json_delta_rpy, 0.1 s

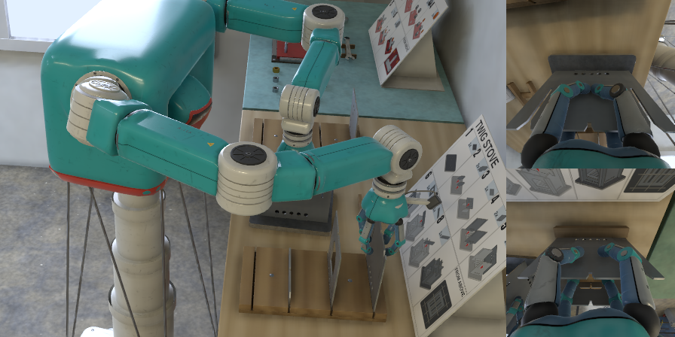R 564 -193 120, -1 1 -100, -55 -84 0, 31, tips 0 -22 123, 23 0 123, 0 23 123, -23 0 123. L 368 -23 92, 2 4 -100, -62 -78 -5, 6, tips 0 10 123, 10 0 123, 0 -10 123, -10 0 123. Base. Camera 561 -1357 1021, -18 82 -55, 97 24 5

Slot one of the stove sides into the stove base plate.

{"right": {"position": {"x": -0.1, "y": -0.1, "z": -2.9}, "grip": 0.18, "thumb": {"thumb_x": 0.0, "thumb_y": 1.6, "thumb_z": 0.0}, "index": {"index_x": -1.3, "index_y": 0.0, "index_z": 0.0}, "middle": {"middle_x": 0.0, "middle_y": -1.2, "middle_z": 0.0}, "ring": {"ring_x": 1.3, "ring_y": 0.0, "ring_z": 0.0}}, "left": {"position": {"x": -0.1, "y": -0.5, "z": 1.1}, "grip": 0.17, "thumb": {"thumb_x": 0.0, "thumb_y": 8.8, "thumb_z": 0.9}, "index": {"index_x": 7.6, "index_y": 0.0, "index_z": 0.8}, "middle": {"middle_x": 0.0, "middle_y": -8.8, "middle_z": 0.9}, "ring": {"ring_x": -9.7, "ring_y": 0.0, "ring_z": 0.9}}}
